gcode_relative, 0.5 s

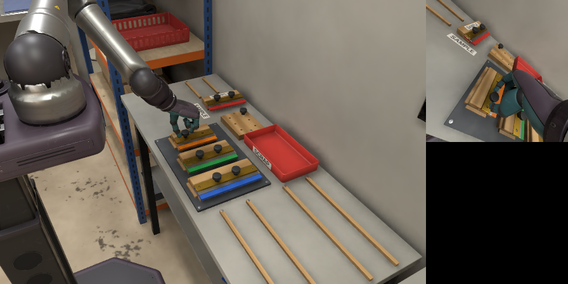R 408 103 907, 0 0 -100, 100 0 0, 18, tips 13 23 124, 18 67 126, 7 45 70, -10 41 62, -21 41 56. Base. Camera 76 -731 1552, 36 71 -61, 89 -46 0

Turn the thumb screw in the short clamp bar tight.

G91 G1 X0.0 Y0.0 Z0.0 A0.0 B0.0 C0.0 S0.0
M100 (thumb) -1.3 16.0 -0.7
M100 (index) 2.6 -15.9 -2.3
